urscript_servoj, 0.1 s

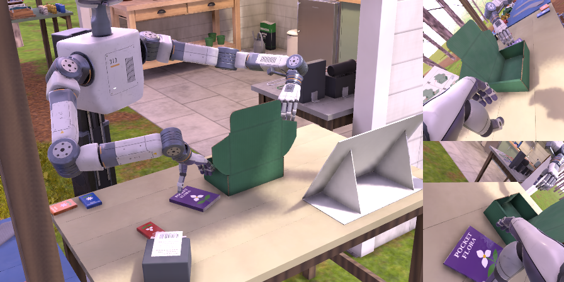R joints 46 40 -52 93 88 -72 -53, 513 -134 70, 0 2 -100, 1 100 2, 96, tips 15 -23 117, 21 117 118, 4 117 119, -12 117 115, -28 114 95. L joints 68 45 -59 53 113 -83 -79, 635 322 155, 2 -14 -99, -16 98 -14, 36, tips 15 -22 124, 21 -72 125, 4 -73 125, -13 -73 122, -27 -75 109. Torso joints 715. Base. Camera 1417 -1355 880, -51 76 -40, 84 54 -5
servoj([0.7956, 0.7056, -0.9029, 1.6276, 1.5337, -1.2615, -0.9208]) # right
rq_move(0) # right
set_thumb([0.015, -0.023, 0.117]) # right
set_index([0.021, 0.117, 0.118]) # right
set_middle([0.004, 0.117, 0.119]) # right
set_ring([-0.012, 0.117, 0.115]) # right
set_little([-0.028, 0.114, 0.095]) # right
servoj([1.1855, 0.7822, -1.0334, 0.9200, 1.9678, -1.4424, -1.3851]) # left
rq_move(160) # left
set_thumb([0.015, -0.022, 0.124]) # left
set_index([0.021, -0.072, 0.125]) # left
set_middle([0.004, -0.073, 0.125]) # left
set_ring([-0.013, -0.073, 0.122]) # left
set_little([-0.027, -0.075, 0.109]) # left
set_torso([0.715])
set_base([0.000, 0.000, 0.0000])

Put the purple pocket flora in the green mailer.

servoj([0.7755, 0.6973, -0.9093, 1.6054, 1.5238, -1.2421, -0.9462]) # right
set_index([0.021, 0.117, 0.117]) # right
set_ring([-0.013, 0.118, 0.116]) # right
servoj([1.1858, 0.7825, -1.0342, 0.9212, 1.9664, -1.4412, -1.3835]) # left
rq_move(162) # left
set_thumb([0.014, -0.021, 0.124]) # left
set_index([0.021, -0.071, 0.126]) # left
set_base([0.000, 0.000, -0.0001])
